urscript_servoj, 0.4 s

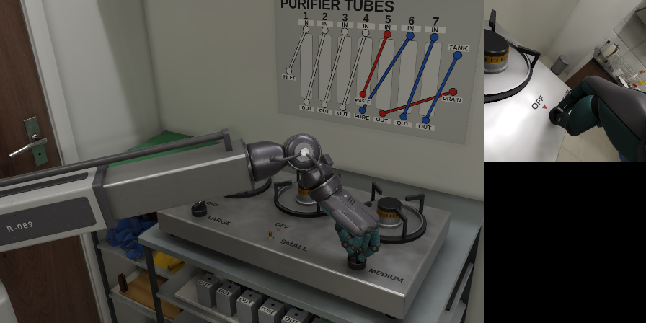R joints 48 97 239 -25 -68 42, 542 -649 111, -1 -1 -100, 5 -100 1, 8, tips 15 35 121, 23 59 122, 6 59 123, -8 29 65, -17 31 56. Torso joints 578. Base. Camera -216 -939 706, 73 53 -44, 56 -82 -7
servoj([0.8458, 1.6853, 0.239, -0.4338, -1.1821, 0.7312])
rq_move(232)
set_thumb([0.015, 0.035, 0.121])
set_index([0.023, 0.059, 0.122])
set_middle([0.006, 0.059, 0.123])
set_ring([-0.008, 0.029, 0.065])
set_little([-0.017, 0.031, 0.056])
set_torso([0.578])
set_base([0.000, 0.000, 0.0000])

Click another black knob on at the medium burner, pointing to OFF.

servoj([0.8429, 1.7130, 0.239, -0.4302, -1.2082, 0.7214])
rq_move(222)
set_thumb([0.015, 0.034, 0.121])
set_index([0.023, 0.061, 0.122])
set_middle([0.006, 0.060, 0.123])
set_little([-0.016, 0.031, 0.056])
